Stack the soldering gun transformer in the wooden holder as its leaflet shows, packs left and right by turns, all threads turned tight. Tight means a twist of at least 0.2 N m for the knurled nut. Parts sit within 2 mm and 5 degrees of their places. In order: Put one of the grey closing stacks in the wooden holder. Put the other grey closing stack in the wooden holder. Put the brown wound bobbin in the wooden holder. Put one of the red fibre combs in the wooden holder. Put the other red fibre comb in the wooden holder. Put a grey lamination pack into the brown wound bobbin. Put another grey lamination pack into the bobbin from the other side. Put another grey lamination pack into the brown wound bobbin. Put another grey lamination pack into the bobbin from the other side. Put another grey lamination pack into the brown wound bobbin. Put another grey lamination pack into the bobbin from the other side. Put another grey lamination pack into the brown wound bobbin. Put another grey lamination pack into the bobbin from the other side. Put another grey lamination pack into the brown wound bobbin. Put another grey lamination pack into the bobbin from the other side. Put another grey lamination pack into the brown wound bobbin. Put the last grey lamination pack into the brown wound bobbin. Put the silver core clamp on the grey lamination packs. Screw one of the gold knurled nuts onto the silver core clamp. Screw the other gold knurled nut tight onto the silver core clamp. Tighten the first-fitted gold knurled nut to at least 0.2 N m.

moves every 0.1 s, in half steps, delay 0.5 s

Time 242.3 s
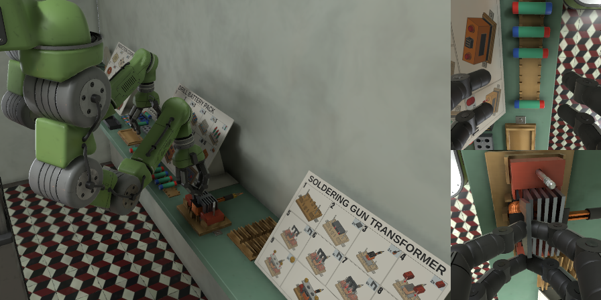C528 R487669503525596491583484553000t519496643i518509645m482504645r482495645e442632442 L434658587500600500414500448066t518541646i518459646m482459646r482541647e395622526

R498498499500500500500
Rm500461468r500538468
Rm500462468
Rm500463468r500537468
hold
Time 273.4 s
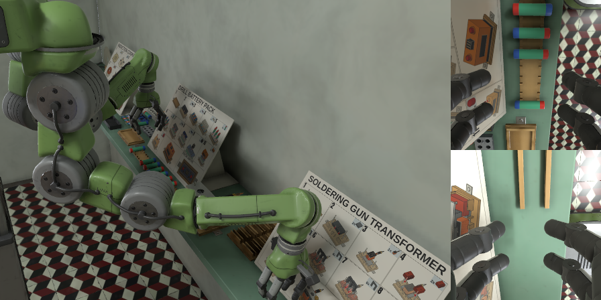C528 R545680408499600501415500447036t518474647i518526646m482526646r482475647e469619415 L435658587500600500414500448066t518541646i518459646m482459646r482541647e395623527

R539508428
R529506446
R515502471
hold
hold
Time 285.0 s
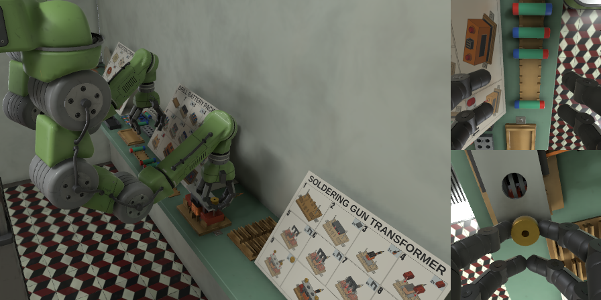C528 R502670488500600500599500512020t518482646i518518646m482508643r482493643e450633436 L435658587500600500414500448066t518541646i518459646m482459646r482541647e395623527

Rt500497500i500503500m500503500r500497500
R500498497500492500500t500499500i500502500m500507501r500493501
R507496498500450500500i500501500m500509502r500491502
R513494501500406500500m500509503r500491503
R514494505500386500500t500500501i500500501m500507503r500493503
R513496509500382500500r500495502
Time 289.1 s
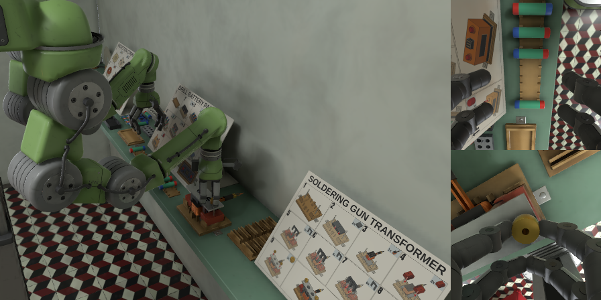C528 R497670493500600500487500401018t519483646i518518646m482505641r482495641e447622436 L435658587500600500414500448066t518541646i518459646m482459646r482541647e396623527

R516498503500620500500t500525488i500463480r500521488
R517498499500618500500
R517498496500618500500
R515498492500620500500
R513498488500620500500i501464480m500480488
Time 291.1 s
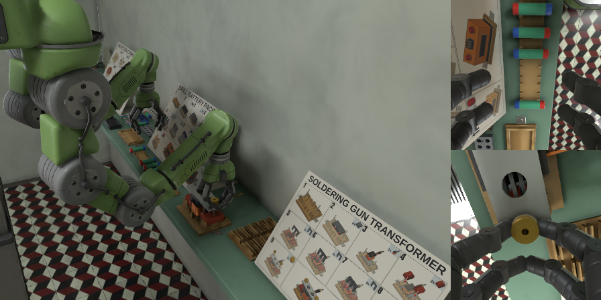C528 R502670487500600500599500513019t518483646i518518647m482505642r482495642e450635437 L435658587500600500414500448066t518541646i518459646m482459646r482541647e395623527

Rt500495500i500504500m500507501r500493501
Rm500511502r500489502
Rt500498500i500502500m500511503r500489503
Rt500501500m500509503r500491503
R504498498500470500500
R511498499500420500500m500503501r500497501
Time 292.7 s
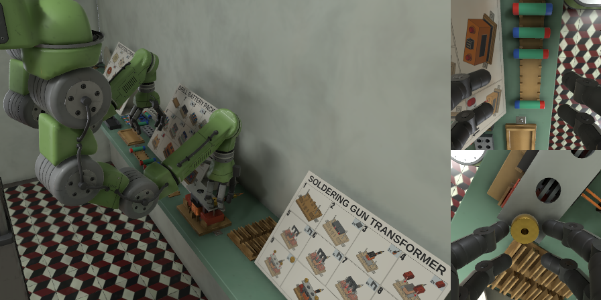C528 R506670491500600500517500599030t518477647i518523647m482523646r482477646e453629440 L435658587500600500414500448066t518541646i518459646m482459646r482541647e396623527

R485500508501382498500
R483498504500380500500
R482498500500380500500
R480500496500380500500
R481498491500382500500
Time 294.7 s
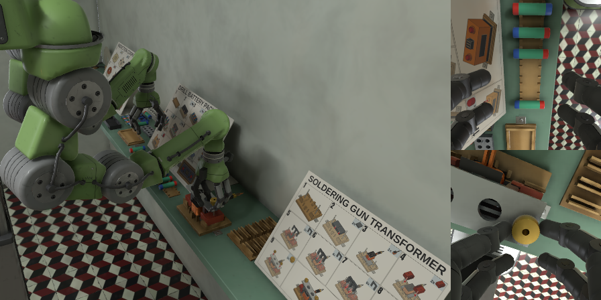C528 R499670488500600500589500454022t518481647i518520647m482519646r482481646e446616433 L435658587500600500414500448066t518541646i518459646m482459646r482541647e396623527

R493498515500620500500t500534481i500454470m500461472r500539472
R497498516500620500500t501531482i500456472m500471479r500529480
R500498516500620500500t501529484i500459476m500474483r500525484e509510514
R504498514501620498500t500527486i500461478m500476485r500523486
R508498512500620500500t500526486i500462479m500477486
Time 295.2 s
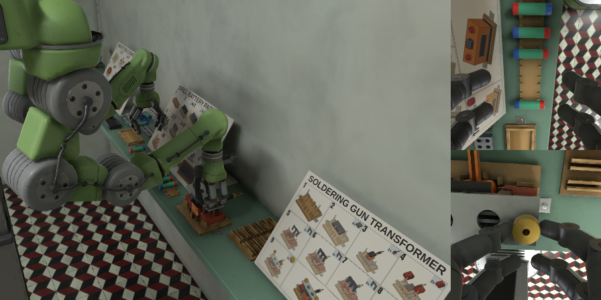C528 R497670490500600500540500408019t518483646i518519646m482505642r482494642e446619434 L435658587500600500414500448066t518541646i518459646m482459646r482541647e396623527

R511498512500620500500t500526487i500463480m500478487r500522487
R513498509500620500500t500525487i500464480m500479487r500521487
R514498505500620500500i500464481r500521488
R516498500500620500500
R515498498500620500500
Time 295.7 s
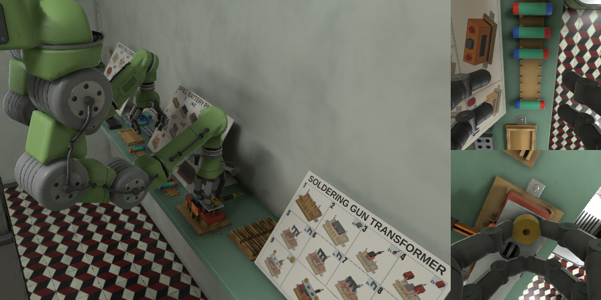C528 R498670495500600500435500424018t518484646i518518646m482505641r482495641e448623438 L435658587500600500414500448066t518541646i518459646m482459646r482541647e395623527

R514498493500620500500
R514498491500620500500t500524488i500465481m500480488r500520488
R512498486500620500500
R509498484500620500500
R504498483500620500500e501506496
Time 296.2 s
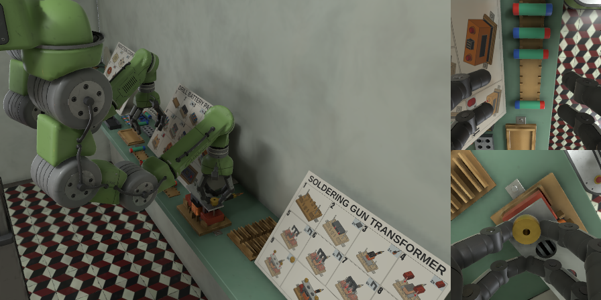C528 R502670496500600500403500526018t518484646i518518646m482505642r482495642e452628441 L435658587500600500414500448066t518541646i518459646m482459646r482541647e395623527

R502498483500620500500e497498492
R497498482500620500500e492494488 Le502502501
R495498482500620500500
R490498484500620500500t501526487
R488498487500620500500
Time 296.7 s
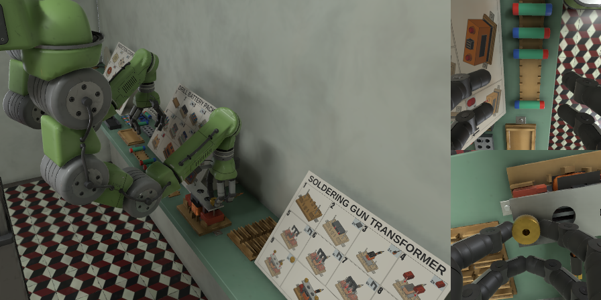C528 R505670493500600500481500598018t518483646i518518646m482505642r482495642e454631441 L435658587500600500414500448066t518541646i518459646m482459646r482541647e395623527

R485498490500620500500
R482498493500618500500t500525488i500467483
R486498495500588500500t500512495i500483493m500490495r500510495
R494498498500542500500t500499500i500499500m500499500r500501500
Rt500499500i500501500m500501500r500499500
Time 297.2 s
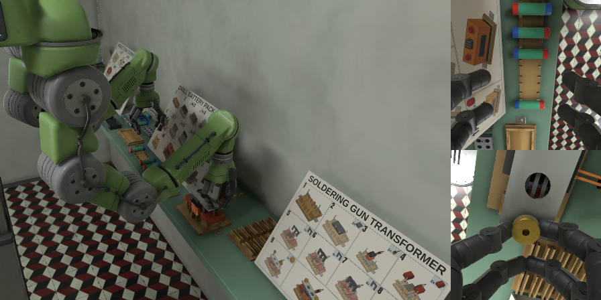C528 R504670488500600500580500560018t518483646i518518646m482505642r482495642e452633438 L435658587500600500414500448066t518541646i518459646m482459646r482541647e395623527

Rt500499500i500501500m500501500r500499500
Rt500499500i500502500m500501500r500498500
Rt500498500i500503500m500503500r500497500
Rt500497500i500503500r500497500
Ri500501500
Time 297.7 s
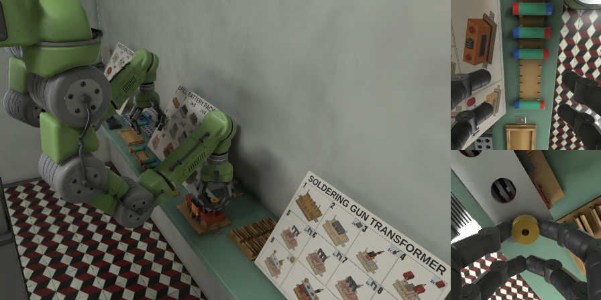C528 R501670488500600500600500501022t518481647i518519646m482506642r482493642e450635437 L435658587500600500414500448066t518541646i518459646m482459646r482541647e396623527

Rt500499500m500508502r500492502
R501500498500482500500m500510503r500490503
R508500499500436500500i500501500m500510503r500491503
R514498502500396500500m500507502r500494502
R515498507501382498500m500505501r500496501
R512498511501380498500m500503501r500497501
R509498514500382500500
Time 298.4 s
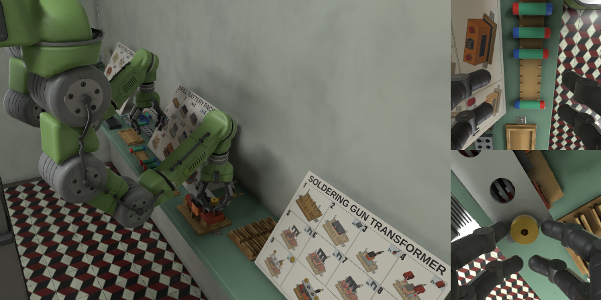C528 R501670488500600500600500503029t518477647i518522646m482513643r482486643e450635437 L435658587500600500414500448066t518541646i518459646m482459646r482541647e396623527

R508498515500382500500
R502498515501380498500
R498498517501380498500
R494498516500380500500
R491498513500382500500
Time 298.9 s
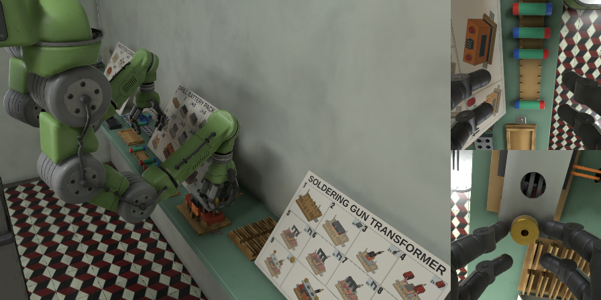C528 R505670490500600500554500584030t518477647i518523646m482522646r482478646e453631439 L435658587500600500414500448066t518541646i518459646m482459646r482541647e396623527

R487498512500380500500
R485498508501380498500
R483500504500382500500
R480500501500382500500
R479498497500380500500
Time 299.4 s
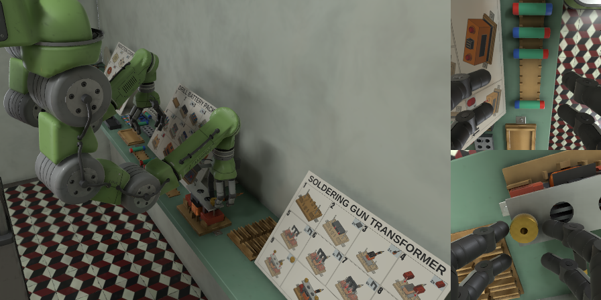C528 R505670495500600500448500585030t518477647i518523646m482523646r482477646e453626441 L435658587500600500414500448066t518541646i518459646m482459646r482541647e395623527

R481498494500380500500
R484500488500382500500
R486500485502382501500
R488498484502380501500
R492498482500380500500
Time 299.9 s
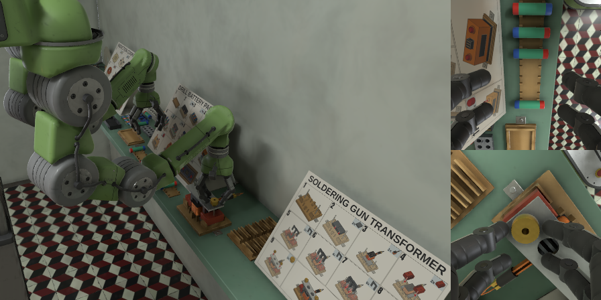C528 R501670497500600500401500490030t518477647i518523646m482523646r482477646e450623440 L435658587500600500414500448066t518541646i518459646m482459646r482541647e395623527

R494500479500380500500
R500500479500380500500
R504498480500380500500
R507498482500382500500t501505500i500496500m500496500r500504500
R510498485500380500500m500495500e501494496
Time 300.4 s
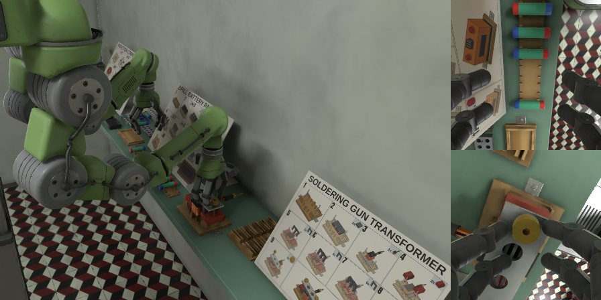C528 R497670494500600500466500406030t518477647i518523646m482523646r482477646e447619436 L435658587500600500414500448066t518541646i518459646m482459646r482541647e396623527

R512500486500398500500t500505500i500495500m500495500r500505500e503502497
R507498492501444498500t500505500i500495500m500495500r500505500
R498498499500502500500t500501500i500499500m500495500r500505500
R492500503500562500500t500505498i500494498m500495498r500505498
R488500508500604500500t500517492i500475489m500479490r500521490
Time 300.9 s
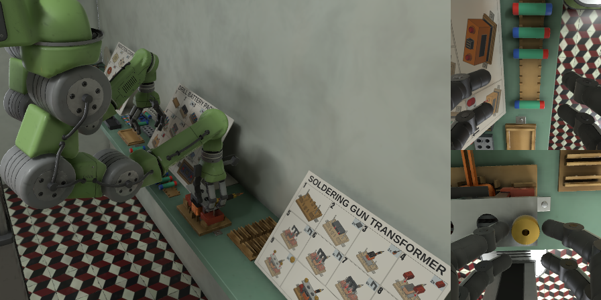C528 R498670489500600500570500428026t518480647i518522646m482521647r482479646e445615433 L435658587500600500414500448066t518541646i518459646m482459646r482541647e396623527

R487500512500618500500t500528485i500463479m500467480r500533480
R491498516500620500500t500528485i500462478m500471482r500529482
R494498516500620500500t500528486i500462479m500476486r500524486
R500498516500620500500t500527487i500463479m500477486r500523486e509508514
R502498515501620498500t500526487i500463480r500522487e511508515
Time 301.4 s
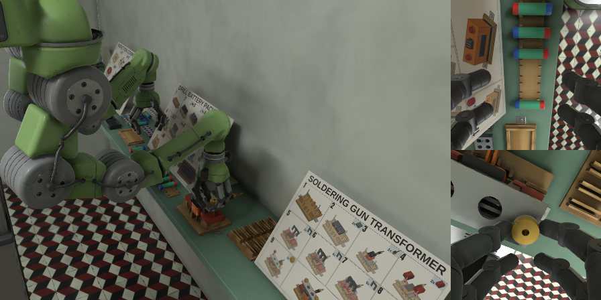C528 R498670489500600500573500432021t519482647i518519647m482513645r482487645e445617433 L435658587500600500414500448066t518541646i518459646m482459646r482541647e396623527

R507498514501620498500i500464481m500478487
R509498514500620500500t500525488i500465481r500521488
R512498511500620500500i500465482m500479488
R513498506500620500500t500524488r500520488
R516498503501620498500
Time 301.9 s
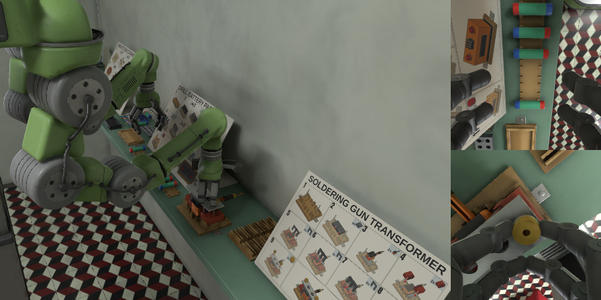C528 R497670493500600500470500405018t519484646i518518646m482505642r482495642e447621436 L435658587500600500414500448066t518541646i518459646m482459646r482541647e396623527

R517498499501620498500
R515498495500620500500t500524489i500466483m500480489r500520489
R515498492500620500500
R513498488500620500500
R510498485500620500500i500468483m500481489r500519489
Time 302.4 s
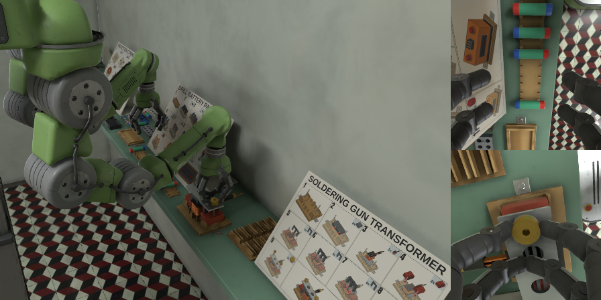C528 R501670496500600500401500486018t519483646i518518646m482505642r482495642e451626440 L435658587500600500414500448066t518541646i518459646m482459646r482541647e396623527

R507498482500620500500t499523489i500469484m500482489r500518490
R503498481501620498500t499523490i500469485m500483490e498508490
R499498480501620498500i500470485r500517491e492500488
R495498482500620500500e494500489
R492500482500620500500e492502491
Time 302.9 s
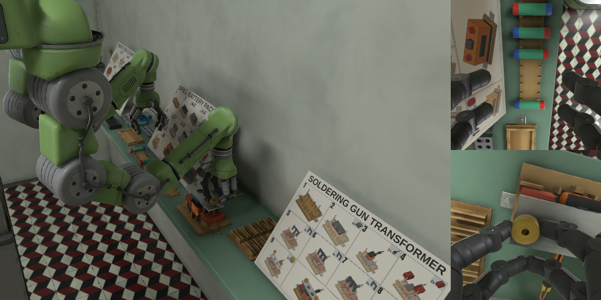C528 R505670494500600500444500583018t519483646i518518646m482505642r482495642e454630441 L435658587500600500414500448066t518541646i518459646m482459646r482541647e395623527

R489498485500620500500t501522490i500472486m500484491r500516491e491502489
R485498487500620500500i500472487m500485492r500515492e488504489
R484500491500620500500t501521491e488508489
R484500494500600500500t500513495i500483493m500491495r500509495e491510495
R490498496500556500500t500502499i500497499m500498499r500502499e497510497 Le502498501
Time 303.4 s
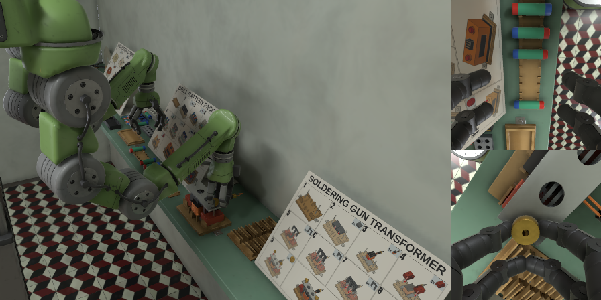C528 R505670490500600500550500586019t518483647i518517646m482505642r482495642e452631438 L435658587500600500414500448066t518541646i518459646m482459646r482541647e395623527

Rt499499500i500501500m500501500r500499500
Rt500498500m500501500r500499500
Rt500498500i500501500m500501500r500498500
Rt500498500i500502500m500502500r500498500
Rt500496500i500505500m500510502r500491502
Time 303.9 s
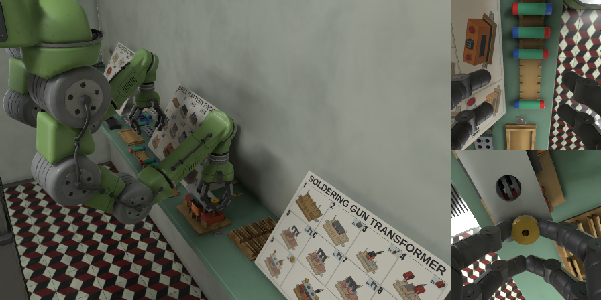C528 R501670488500600500600500504020t519483647i518518646m482505642r482494642e449633436 L435658587500600500414500448066t518541646i518459646m482459646r482541647e396623527

Rt500497500m500512503r500489503
Rt500499500i500502500m500511503r500489503
R501500498500492500500i500499500m500507502r500493502
R508500499500454500500m500505501r500495501
R513498501500414500500i500499500
R514498505500394500500
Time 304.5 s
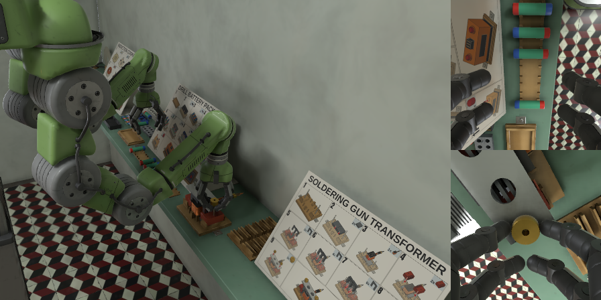C528 R501670488500600500600500501029t518477647i518523647m482512644r482488644e449633436 L435658587500600500414500448066t518541646i518459646m482459646r482541647e395623527

R512498508501388498500
R509498511501388498500
R508500512500390500500
R505498515500390500500
R502498515500388500500
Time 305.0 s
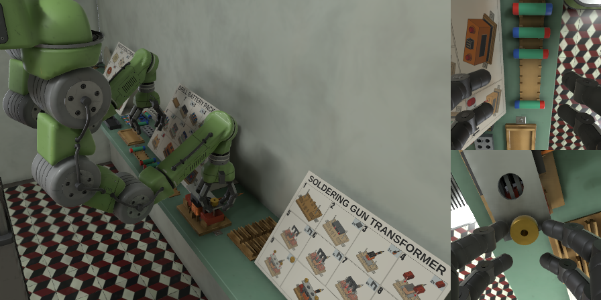C528 R503670488500600499590500543030t518477647i518523647m482522646r482478646e451631437 L435658587500600500414500448066t518541646i518459646m482459646r482541647e395623527

R498498514500388500500
R494498513500390500500t500504499i500497500m500498500r500502500
R489500512500390500500t500506499i500495500m500496500r500504500
R488500511500396500500i500495500m500496500e496480502
R492498506500434500500t500499500i500495500m500496500r500504500
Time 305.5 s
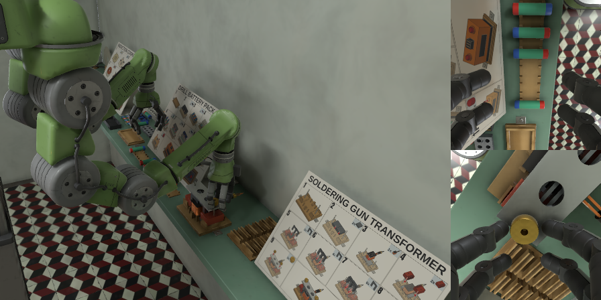C528 R506670492500600500508500600030t518477647i518523647m482523646r482477646e453627440 L435658587500600500414500448066t518541646i518459646m482459646r482541647e395623527

R499498502502484501500t500499500i500499500m500495500r500504500
R504500493502544501500i500500499r500504500
R509498487501588498500t500507498i500490497m500493498r500507498
R509498484501608498500t500520492i500472487m500476488r500524488
R506498481500612500500t500530485i500458475m500463476r500537476
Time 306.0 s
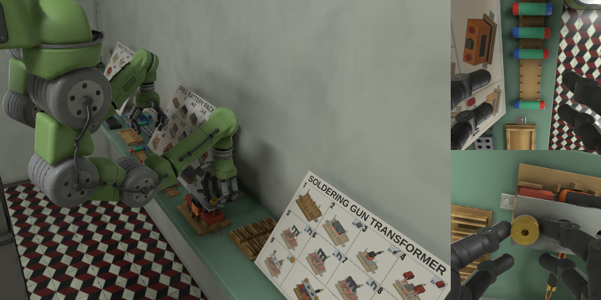C528 R504670496500600499421500562023t518480647i518520647m482519646r482481646e452622441 L435657587500600500414500448066t518541646i518459646m482459646r482541647e395623527

R501498480500612500500t500533481i500455469m500466475r500534475
R499498480500610500500t500532482i500455470m500469478r500531479
R495498482500610500500t500531483i500456472m500470480r500529481
R490498484500612500500m500471480
R486498485500612500500t500530484i500457473m500471481
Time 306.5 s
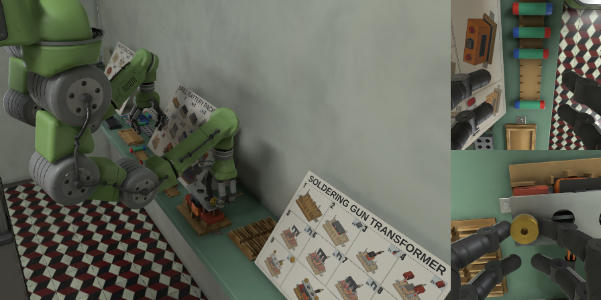C528 R505670494500600500471500596019t518481646i518517646m482505642r482494642e452626440 L435658587500600500414500448066t518541646i518459646m482459646r482541647e395623527

R485498487500610500500i500458473m500472481r500528481
R484498491502610501500t501529485i500458474m500472482r500527482
R483498496502604501500t501522490i500467483m500479488r500521488
R489498498500566500500t500508498i500488496m500492497r500508497
Rt499500500i500500501m500500499r500499500
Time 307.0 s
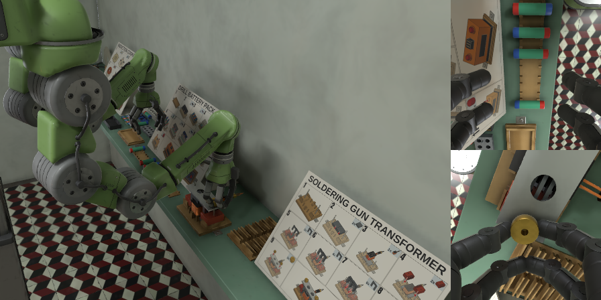C528 R505671489501600500568500573018t518482646i518517646m482505641r482495641e451631437 L435658587500600500414500448066t518541646i518459646m482459646r482541647e395623527

Rt499499500i500501500m500501500
R498500499t500499499i500501499m500501499r500499499
Rt500498499i500501499m500501499r500499499
Rt501495500i500505500m500508501r500492501
Rt501494500i500506500m500513503r500487503
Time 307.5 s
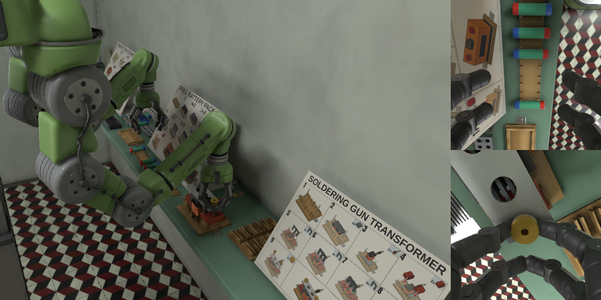C528 R501670487501600500600499501020t518481646i518517647m482505643r482494642e449635436 L435658587500600500414500448066t518541646i518459646m482459646r482541647e395623527

Rt501496501m500514504r500487504
Rt500500501i500502500m500510503r500490503
Rm500506502r500494502
Rt500501500r500496501
R498484499m500502500
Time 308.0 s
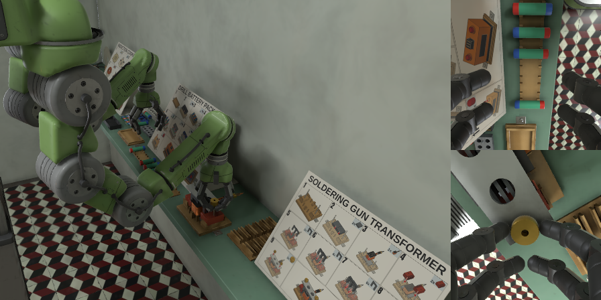C528 R501671488501600500600499501031t518476646i518523647m482513643r482486643e450634436 L435658587500600500414500448066t518541646i518459646m482459646r482541647e395623527

R498464499
R500450497m500501500
R500442497
R498454496
R497478497
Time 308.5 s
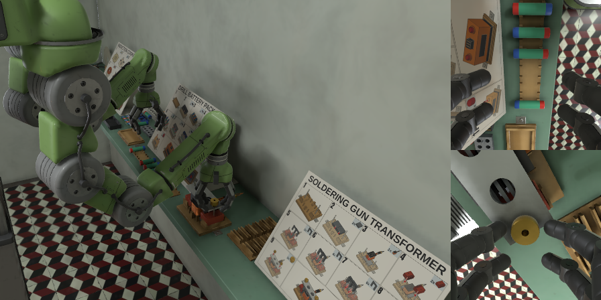C528 R501669488500600500600500502033t518475647i518525646m482524647r482476646e450634437 L435658587500600500414500448066t518541646i518459646m482459646r482541647e395623527

hold
hold
hold
hold
B500498500
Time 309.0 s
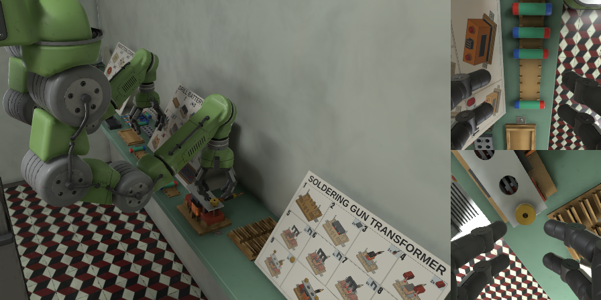C528 R501658487501600500600499502033t519475647i518525646m482525646r482475646e450624437 L435658587500600500414500448066t518541646i518459646m482459646r482541647e395623527

B500489500
B500475500
B500464501
B500463501
B500473500
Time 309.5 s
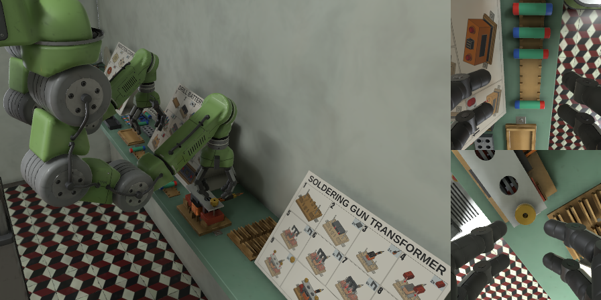C528 R501658487501600500600499502033t519475647i518525646m482525646r482475646e450624437 L435658587500600500414500448066t518541646i518459646m482459646r482541647e396623526

B500488500
hold
hold
hold
hold
